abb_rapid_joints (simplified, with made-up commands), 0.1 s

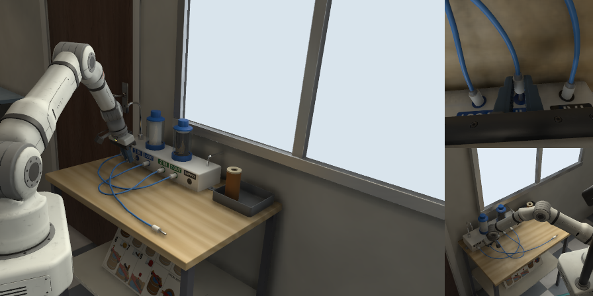R joints -62 58 74 -22 34 54, 443 615 40, 31 15 -94, -42 91 0, 14. Torso joints 518. Camera 134 -813 616, 43 84 -33, 90 -43 8
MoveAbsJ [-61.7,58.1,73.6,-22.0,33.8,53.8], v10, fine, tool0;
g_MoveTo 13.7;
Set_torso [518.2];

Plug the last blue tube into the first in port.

MoveAbsJ [-61.2,59.2,71.3,-20.9,34.8,52.2], v100, fine, tool0;
g_MoveTo 0.3;
